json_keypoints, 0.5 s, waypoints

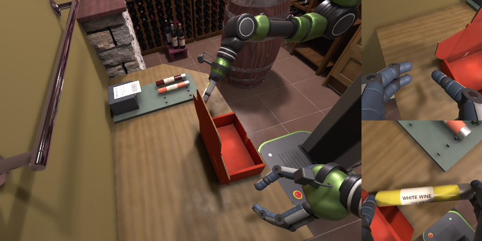R 561 -212 921, 32 -15 -93, -60 -80 -8, 126, tips 0 -81 142, 12 83 141, -12 83 141. L 601 201 991, 64 -30 -71, -48 -88 -6, 32, tips 0 25 146, 12 -24 147, -12 -24 146. Base. Camera 750 266 1410, -8 -61 -78, -95 28 -12
{"right": {"points": [522.5, -194.3, 1032.6, 605.1, -154.1, 926.3, 517.6, -270.5, 914.7], "thumb": [0.0, -80.8, 141.5], "index": [11.5, 82.7, 141.3], "middle": [-11.5, 83.0, 140.9]}, "left": {"points": [524.4, 236.9, 1076.2, 588.9, 178.4, 989.6, 613.7, 223.9, 992.9], "thumb": [0.0, 25.1, 145.9], "index": [11.5, -24.1, 146.9], "middle": [-11.5, -23.8, 146.4]}, "base": [0.0, 0.0, 0.000]}

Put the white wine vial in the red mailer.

{"right": {"points": [518.6, -69.9, 1023.3, 584.1, -1.6, 919.4, 570.6, -147.1, 918.1], "thumb": [0.0, -72.8, 145.1], "index": [11.5, 74.8, 144.9], "middle": [-11.5, 76.2, 143.9]}, "left": {"points": [524.7, 236.9, 1076.0, 589.3, 178.7, 989.3, 613.8, 223.8, 992.6], "thumb": [0.0, 24.8, 145.8], "index": [11.5, -24.1, 147.0], "middle": [-11.5, -23.9, 146.3]}}
